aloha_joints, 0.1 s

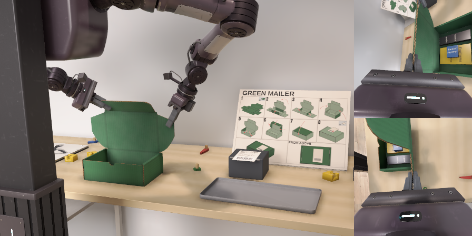R joints 59 60 -85 100 -52 5 33, 436 -171 187, 2 50 -87, 100 1 3, 2. L joints 26 65 -77 126 5 -21 -12, 410 63 246, 59 -61 -53, -68 -1 -74, 2. Torso joints 900. Base. Camera -894 -745 492, 91 37 -19, 37 -93 -3
[0.445, 1.138, -1.337, 2.194, 0.085, -0.371, -0.209, 0.02, 1.030, 1.044, -1.490, 1.745, -0.906, 0.091, 0.575, 0.02, 0.900, 0.000, 0.000, 0.000]

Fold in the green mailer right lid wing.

[0.364, 1.098, -1.407, 2.149, 0.353, -0.291, -0.472, 0.00, 1.032, 1.040, -1.490, 1.740, -0.914, 0.101, 0.576, 0.00, 0.900, 0.000, 0.000, 0.000]
